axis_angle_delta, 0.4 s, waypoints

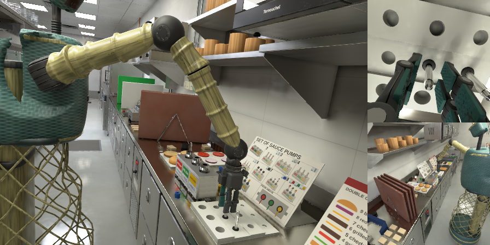R 762 -569 69, 0 0 -100, -3 -100 0, 33. Base. Camera 294 -1322 544, 31 93 -19, 95 -29 11

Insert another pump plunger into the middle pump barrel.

position: -0.2 -0.1 -0.4; rotation: -0.07 0.98 -0.20 0.6; gripper: 0.2
base: 0.0 0.0 -0.1
